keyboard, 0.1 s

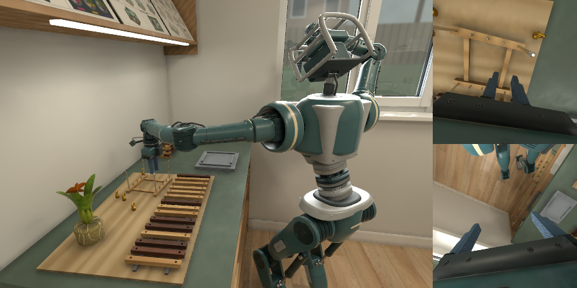R 448 93 1218, 0 100 0, -89 0 -46, 110. L -297 482 1006, 0 100 -1, 25 0 97, 28. Base. Camera 550, -1 34 94, 100 2 0

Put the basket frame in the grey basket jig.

L> f11
